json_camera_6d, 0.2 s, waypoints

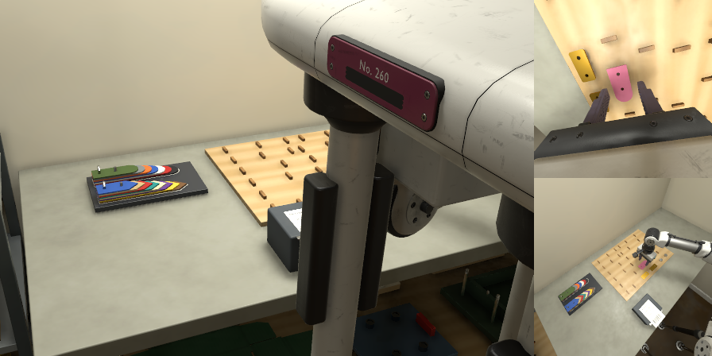R 187 -53 1313, -1 89 45, -37 -42 83, 50. Base. Camera 620, 1 -89 -45
{"arm": {"position": [0.187, -0.053, 1.313], "rotation": [-0.929, 0.161, -0.334, -0.370, -0.422, 0.828], "gripper": 0.050}, "base": [0.000, 0.000, 0.000]}

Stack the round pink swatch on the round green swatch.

{"arm": {"position": [0.203, -0.043, 1.318], "rotation": [-0.929, 0.161, -0.334, -0.370, -0.422, 0.828], "gripper": 0.050}, "base": [0.000, 0.000, 0.000]}
